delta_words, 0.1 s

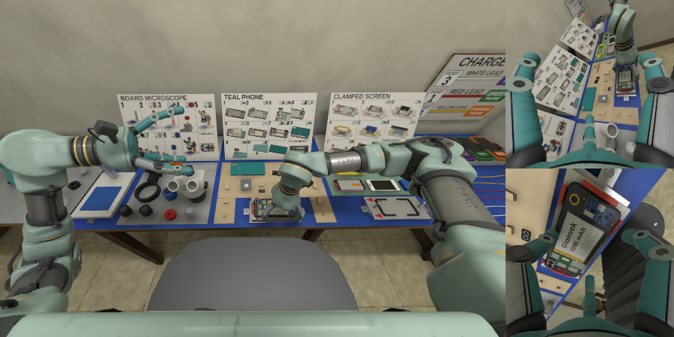R 95 546 279, -6 100 3, -2 3 -100, 99, tips 0 -58 148, 50 29 147, -49 29 146. L -168 268 301, 90 26 36, 38 -3 -92, 142, tips 0 82 147, 71 -41 147, -71 -41 147. Base. Head 0 49. Camera 599, 0 75 66, 100 0 0

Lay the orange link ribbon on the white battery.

R right 1 away 1 tipaway 0 close 3t500503499i497499500m502499500 L tipaway 0 E499499
